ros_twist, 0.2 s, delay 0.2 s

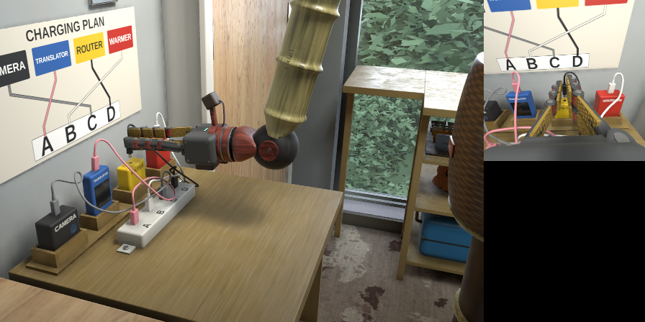R 802 240 124, 99 -7 -10, -7 -100 -1, 9. Base. Camera 378 1036 457, 24 -89 -39, -96 -26 1

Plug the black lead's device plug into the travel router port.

twist: {linear: {x: -0.006, y: 0.007, z: -0.011}, angular: {x: -0.10, y: 0.02, z: -0.01}}
gripper: {position: 0.000}
cmd_vel: {linear: {x: 0.000, y: 0.000}, angular: {z: 0.00}}
